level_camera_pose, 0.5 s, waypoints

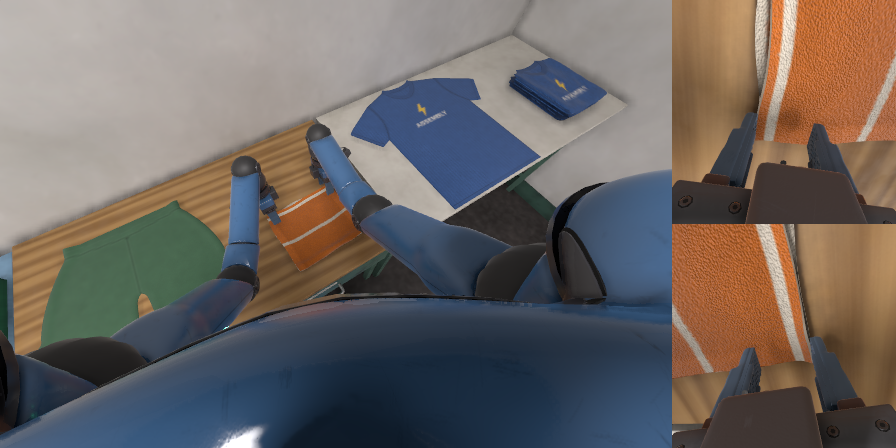R -37 756 521, 7 99 -12, -51 13 85, 50. L -225 757 397, 12 98 -13, 50 -17 -85, 51. Base. Camera 959, 0 90 43, 100 0 0
R491689380507599488449513585050 L444689349512598487550483415051 B500500500

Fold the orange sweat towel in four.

R491682349496600503504497600047 L445686349504600493496493400048
